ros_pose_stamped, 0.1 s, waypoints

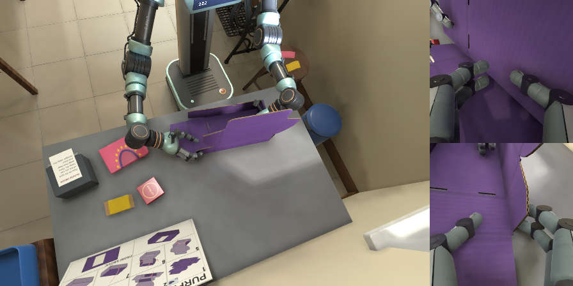R 633 -306 29, 35 81 -47, 93 -24 28, 48, tips 0 -34 145, 12 33 147, -12 29 147. L 647 -103 28, 4 -71 -70, -3 70 -71, 27, tips 0 20 143, 12 -24 146, -12 -24 146. Base. Camera 881 -438 895, -26 23 -94, 40 91 11
right_pose: {position: {x: 0.6328, y: -0.3056, z: 0.0294}, orientation: {x: -0.632, y: -0.580, z: -0.469, w: 0.211}}
right_gripper: {position: 0.0477}
right_thumb: {thumb_x: 0.0000, thumb_y: -0.0337, thumb_z: 0.1450}
right_index: {index_x: 0.0115, index_y: 0.0334, index_z: 0.1468}
right_middle: {middle_x: -0.0115, middle_y: 0.0289, middle_z: 0.1468}
left_pose: {position: {x: 0.6468, y: -0.1031, z: 0.0284}, orientation: {x: -0.020, y: 0.922, z: -0.386, w: 0.014}}
left_gripper: {position: 0.0270}
left_thumb: {thumb_x: 0.0000, thumb_y: 0.0201, thumb_z: 0.1428}
left_index: {index_x: 0.0115, index_y: -0.0239, index_z: 0.1464}
left_middle: {middle_x: -0.0115, middle_y: -0.0241, middle_z: 0.1462}
base: {forward: 0.0000, left: 0.0000, turn_left: 0.000}

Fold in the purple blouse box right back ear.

right_pose: {position: {x: 0.5984, y: -0.2739, z: 0.0286}, orientation: {x: -0.629, y: -0.582, z: -0.469, w: 0.215}}
right_gripper: {position: 0.0426}
right_thumb: {thumb_x: 0.0000, thumb_y: -0.0308, thumb_z: 0.1454}
right_index: {index_x: 0.0115, index_y: 0.0290, index_z: 0.1467}
right_middle: {middle_x: -0.0115, middle_y: 0.0290, middle_z: 0.1468}
left_pose: {position: {x: 0.6455, y: -0.1003, z: 0.0094}, orientation: {x: -0.020, y: 0.917, z: -0.399, w: 0.007}}
left_gripper: {position: 0.0572}
left_thumb: {thumb_x: 0.0000, thumb_y: 0.0496, thumb_z: 0.1488}
left_index: {index_x: 0.0115, index_y: -0.0237, index_z: 0.1462}
left_middle: {middle_x: -0.0115, middle_y: -0.0244, middle_z: 0.1463}
base: {forward: 0.0001, left: 0.0001, turn_left: 0.000}
